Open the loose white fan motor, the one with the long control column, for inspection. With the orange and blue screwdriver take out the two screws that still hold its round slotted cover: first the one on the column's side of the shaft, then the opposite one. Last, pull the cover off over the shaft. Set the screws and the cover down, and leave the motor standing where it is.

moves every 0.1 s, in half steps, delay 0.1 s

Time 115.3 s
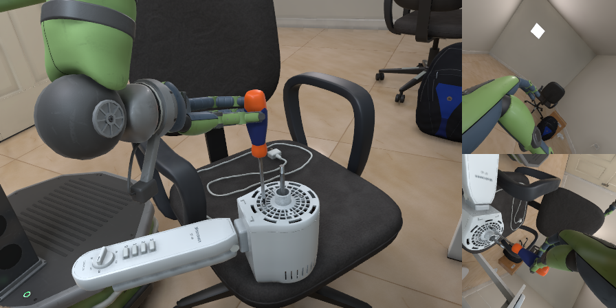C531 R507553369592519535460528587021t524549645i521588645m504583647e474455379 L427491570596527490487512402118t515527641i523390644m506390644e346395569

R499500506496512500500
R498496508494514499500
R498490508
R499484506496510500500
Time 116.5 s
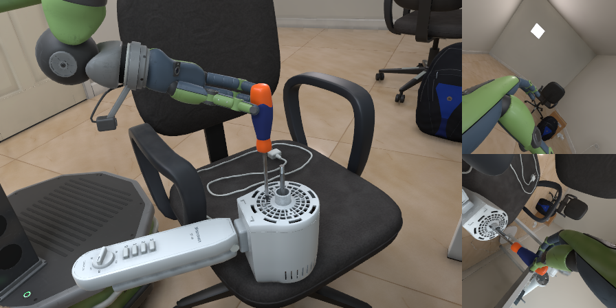C531 R504550372586518452541530586021t527549644i523588645m506583647e475440382 L427491570596527490487512402118t515527641i523390644m506390644e346395570

R498498532500600500500e523506525
R503498530500600500500e524514527
R507498528500598500500e526512528
R512498526500598500500e527516531
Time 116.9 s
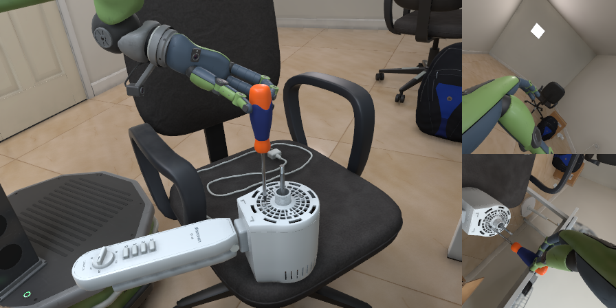C531 R502550374548519414580530551021t527549644i523588645m506583647e479440386 L428491570596527490487512402118t515527641i523390644m506390644e346395569

R515500525500596500500e524524527
R518504522500596500500e524530527
R514508518501574498500e518528518
R508508511501546498500
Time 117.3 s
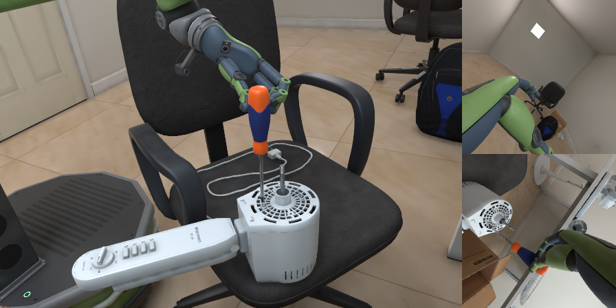C531 R502551377499518402595531505021t527549644i523588645m506583647e483443390 L428491570596527490487512402118t515527641i523390644m506390644e346395569

R502508505
R499508502
hold
R497504501
